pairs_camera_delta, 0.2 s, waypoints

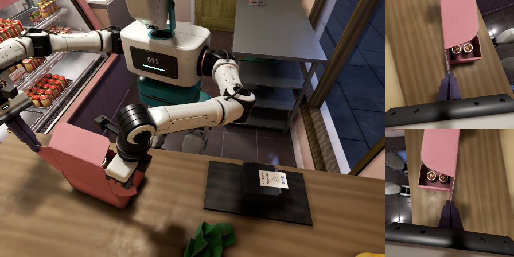R -485 57 713, 22 77 60, -41 63 -66, 2. L -180 150 631, -28 61 74, 34 -66 67, 2. Base. Camera 767, 1 -69 -73

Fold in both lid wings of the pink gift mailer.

R: position x=+10 y=-9 z=+10 rotation rx=-0.7 ry=+9.9 rz=+10.3 grip=-1 | L: position x=+3 y=-12 z=+12 rotation rx=+0.4 ry=-10.5 rz=-9.8 grip=-2 | base forward=+0 left=+0 turn_left=+0.0
